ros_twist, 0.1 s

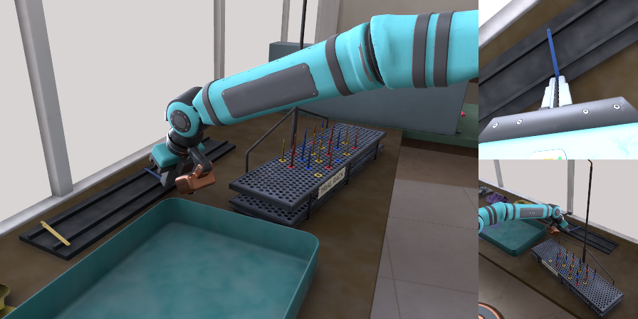R 887 146 31, 50 -2 -87, -3 -100 0, 5. Base. Camera 189 600 438, 65 -65 -39, -70 -72 2

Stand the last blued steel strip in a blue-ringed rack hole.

twist: {linear: {x: 0.000, y: 0.006, z: 0.074}, angular: {x: 0.01, y: 0.03, z: 0.00}}
gripper: {position: 0.001}
cmd_vel: {linear: {x: 0.000, y: 0.000}, angular: {z: 0.00}}
